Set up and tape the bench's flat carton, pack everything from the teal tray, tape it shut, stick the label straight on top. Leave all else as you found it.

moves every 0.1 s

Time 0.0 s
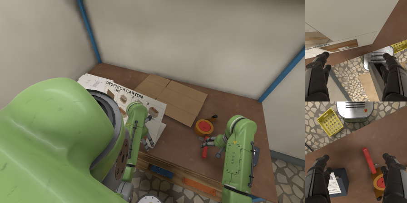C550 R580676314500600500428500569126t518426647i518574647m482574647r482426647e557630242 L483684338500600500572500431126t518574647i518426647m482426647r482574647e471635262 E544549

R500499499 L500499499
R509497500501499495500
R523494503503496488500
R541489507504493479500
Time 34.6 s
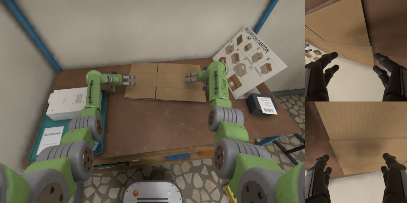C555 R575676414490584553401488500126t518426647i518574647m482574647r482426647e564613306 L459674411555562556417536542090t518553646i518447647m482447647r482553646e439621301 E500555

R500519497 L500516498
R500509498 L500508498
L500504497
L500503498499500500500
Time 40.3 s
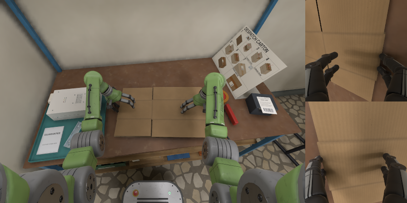C555 R561677358488599501401487503126t518415641i518574647m482574647r482415641e556623281 L459678364547588499412547503099t518563645i518448646m482448647r482563645e442626289 E500555

R494472500t500517507i500498500m500498500r500517507 L502503498500500495500t500475502i500522500m500522500r500472503
R492467500t500517506i500490503m500490503r500521508 L507495498501498491500t500473501i500523498m500523498r500468501
R489463500500500502500t500523508i500478506m500478506r500530510e499487506 L514487497503496486500t500479501i500510500m500510500r500474501
R484461500t500533510i500465506m500465506r500545511e498484506 L514481497506493481500t500485500i500499500m500499500r500482501e495511485
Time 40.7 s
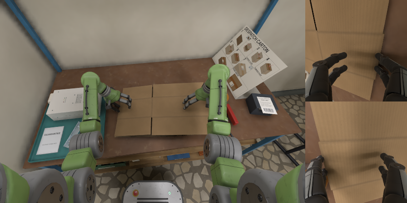C555 R561665357488599501401488503126t518418643i518564649m482565649r482418643e556618282 L459676363552585502415552501068t518555647i518471646m482471646r482557646e441626286 E500555

R479462500t500537510i500464503m500464503r500551510 L512478498508491477500t500488500i500491501m500491501r500485501
R480466499499499503500t500534507i500467501m500467501r500549507 L508480499509489474500t500488501i500490501m500490501r500487501
R481471499499499502500t500532506r500546506 L506483500509487473500t500485501i500491500m500491500r500485501
R483475499499499501500r500542504 L506489499507485473500t500480503i500493500m500492500r500492501
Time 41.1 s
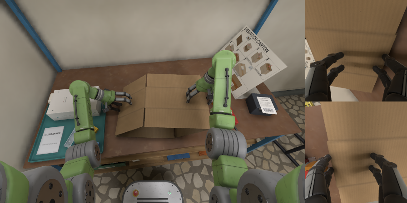C555 R557648358484599502401484503091t518434649i518541653m482539653r482435649e555608284 L460669364572567519432574497095t518572642i518461647m482460647r482550647e439632279 E500555

R484477499499500502500t500521502i500490499m500492499r500534502 L506492499505483473500t501477505i500489500m500490500
R486479499500500507500t500512501i500502499m500505499r500522502 L507494499504483474500t502474506i500488500m500489500r500504500
R487482499501500513500t500503501i500507500m500509500r500510501 L508495499503483475500t502469506i500491500
R489485499502500521500t500498500i500504500m500503500r500500501 L509498499502483476500t502466505
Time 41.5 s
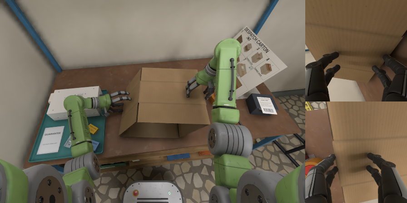C555 R553637359479598503402479503082t518440650i518538652m482537652r482442650e556600285 L460665364582543539457590491106t517570643i518449647m482449647r482551647e440637269 E500555

R492488499503501527500t500501500i500496501m500493501r500501500e515489494 L509499499501483477500t502465504e506510483
R499494500505503530500t500506497i500505499m500504499r500495498 L507500499500488481500t502473501e507509482
R504500500506506529500t500517498i500505497m500508497r500512500 L505499498500493485500t502482499
R507504499506507529500t500521498i500497497m500500497r500521501 L503500497500496487500t501492499
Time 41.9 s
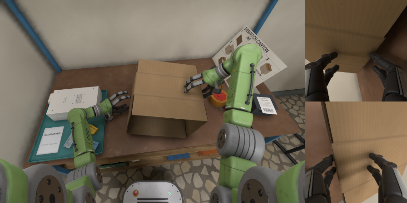C555 R550634359445583510417445505083t518444648i518542651m482540651r482441649e561600281 L462665364582523552482597486076t519538647i518447647m482448647r482552647e441640261 E500555

R507502499507508528500t500513500i500498498m500500498r500515501 L501498499500498489500t500499500
R508505500506509527500t500504500i500501499m500502499r500505500 L502500499500499491500t500503500
R509508500506510526500t500495500i500510498m500510498r500494498 L503500499500499493500t500506500
R511512500505512526500t500492499i500513497m500513497r500492496 L504501499500499495500t500507500
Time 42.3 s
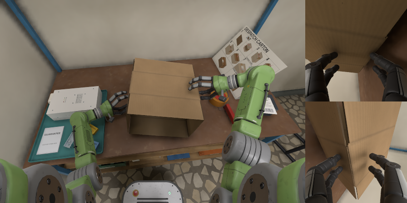C555 R552634359423560522440420507070t518455647i518541649m482541649r482455650e567606276 L463665364583513553493599486078t519541647i518447647m482448647r482552647e442641262 E500555

R511514500504513526500t500493500m500511498r500493497 L504500499500499496500t500507500
R511515500503514526500t500495500 L504500499500499496500t500505500
R511515499502514525500 L503500499t500504500
R511517499501516524500 L504500499500500498500t500502500
